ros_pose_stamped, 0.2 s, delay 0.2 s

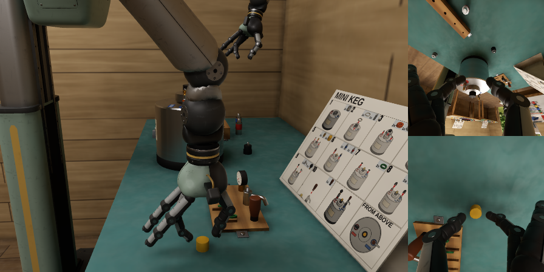R 392 -483 39, 0 0 -100, -98 -21 0, 37, tips 0 -28 145, 23 102 129, 0 26 147, -23 103 129. L 605 254 345, -29 -30 -91, 71 -70 0, 38, tips 0 29 145, 23 -102 129, 0 -27 147, -23 -103 129. Base. Camera 355 -1030 388, 7 96 -28, 100 -7 0
right_pose: {position: {x: 0.3922, y: -0.4826, z: 0.0392}, orientation: {x: 0.777, y: -0.630, z: -0.003, w: 0.001}}
right_gripper: {position: 0.0370}
right_thumb: {thumb_x: 0.0000, thumb_y: -0.0283, thumb_z: 0.1452}
right_index: {index_x: 0.0230, index_y: 0.1025, index_z: 0.1293}
right_middle: {middle_x: 0.0000, middle_y: 0.0264, middle_z: 0.1466}
right_ring: {ring_x: -0.0230, ring_y: 0.1026, ring_z: 0.1289}
left_pose: {position: {x: 0.6052, y: 0.2537, z: 0.3452}, orientation: {x: 0.901, y: 0.379, z: -0.194, w: 0.083}}
left_gripper: {position: 0.0378}
left_thumb: {thumb_x: 0.0000, thumb_y: 0.0285, thumb_z: 0.1450}
left_index: {index_x: 0.0230, index_y: -0.1024, index_z: 0.1293}
left_middle: {middle_x: 0.0000, middle_y: -0.0270, middle_z: 0.1468}
left_ring: {ring_x: -0.0230, ring_y: -0.1027, ring_z: 0.1289}
base: {forward: 0.0000, left: 0.0000, turn_left: 0.000}

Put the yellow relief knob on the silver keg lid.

right_pose: {position: {x: 0.3917, y: -0.4810, z: 0.0213}, orientation: {x: 0.777, y: -0.630, z: -0.002, w: 0.001}}
right_gripper: {position: 0.0372}
right_thumb: {thumb_x: 0.0000, thumb_y: -0.0289, thumb_z: 0.1449}
right_index: {index_x: 0.0230, index_y: 0.1030, index_z: 0.1293}
right_middle: {middle_x: 0.0000, middle_y: 0.0271, middle_z: 0.1468}
right_ring: {ring_x: -0.0230, ring_y: 0.1027, ring_z: 0.1287}
left_pose: {position: {x: 0.6054, y: 0.2535, z: 0.3450}, orientation: {x: 0.901, y: 0.379, z: -0.194, w: 0.083}}
left_gripper: {position: 0.0380}
left_thumb: {thumb_x: 0.0000, thumb_y: 0.0287, thumb_z: 0.1449}
left_index: {index_x: 0.0230, index_y: -0.1024, index_z: 0.1294}
left_middle: {middle_x: 0.0000, middle_y: -0.0271, middle_z: 0.1468}
left_ring: {ring_x: -0.0230, ring_y: -0.1023, ring_z: 0.1294}
base: {forward: -0.0001, left: -0.0001, turn_left: 0.000}
